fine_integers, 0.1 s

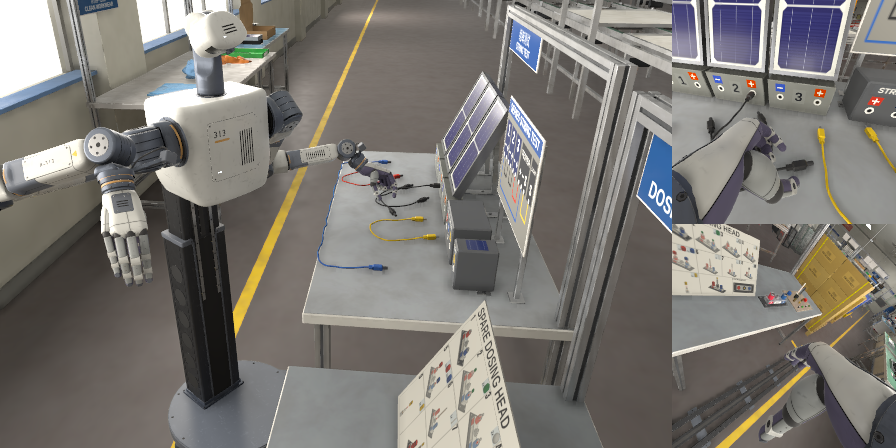R 363 -422 325, 0 0 -100, 91 -42 0, 96, tips 15 -12 123, 21 106 124, 4 106 125, -13 107 122, -28 104 102. L 173 626 60, 56 -26 -79, -43 -90 -1, 26, tips 15 -18 124, 15 -76 125, 7 -43 74, -10 -40 66, -21 -39 60. Base. Camera 1236 -849 863, -59 67 -45, 75 66 0
36331,-42203,32530,-26459,-16902,-14,9600,1495,-1204,12306,2111,10565,12424,395,10633,12532,-1254,10669,12163,-2810,10438,10222,17310,62566,6028,27797,-6236,9556,2609,1476,-1831,12399,1488,-7558,12493,658,-4322,7377,-1019,-4033,6594,-2105,-3876,5972,0,0,0

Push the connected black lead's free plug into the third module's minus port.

36326,-42209,32526,-26458,-16901,-13,9600,1492,-1200,12307,2112,10562,12425,393,10631,12533,-1256,10666,12164,-2811,10436,10223,17308,62543,5670,27786,-6227,9544,2644,1481,-1752,12377,1493,-7541,12491,658,-4328,7360,-1024,-3999,6519,-2068,-3872,5978,3,-3,-3
